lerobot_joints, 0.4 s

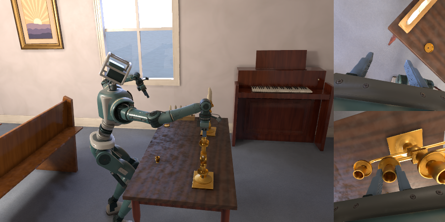R joints 99 68 -76 47 -103 109 8, 435 -638 242, -1 0 -100, -51 -86 0, 29. L joints 73 95 -53 128 -90 84 34, 378 389 236, 41 -1 -91, 0 -100 1, 73. Torso joints 296. Base. Camera -242 -1885 930, 32 88 -34, 94 -35 -3
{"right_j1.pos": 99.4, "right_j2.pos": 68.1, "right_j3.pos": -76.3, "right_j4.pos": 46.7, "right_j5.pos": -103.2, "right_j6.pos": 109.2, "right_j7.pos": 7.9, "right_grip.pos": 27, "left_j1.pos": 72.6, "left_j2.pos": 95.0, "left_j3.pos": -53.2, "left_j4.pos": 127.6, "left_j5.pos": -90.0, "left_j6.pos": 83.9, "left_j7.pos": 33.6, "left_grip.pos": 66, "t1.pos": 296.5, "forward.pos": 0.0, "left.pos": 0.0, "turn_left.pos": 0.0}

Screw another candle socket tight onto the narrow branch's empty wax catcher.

{"right_j1.pos": 97.8, "right_j2.pos": 67.8, "right_j3.pos": -73.5, "right_j4.pos": 46.9, "right_j5.pos": -104.9, "right_j6.pos": 109.6, "right_j7.pos": 59.0, "right_grip.pos": 0, "left_j1.pos": 72.6, "left_j2.pos": 95.0, "left_j3.pos": -53.2, "left_j4.pos": 127.5, "left_j5.pos": -90.0, "left_j6.pos": 83.9, "left_j7.pos": 33.6, "left_grip.pos": 66, "t1.pos": 296.5, "forward.pos": -0.1, "left.pos": 0.0, "turn_left.pos": 0.0}
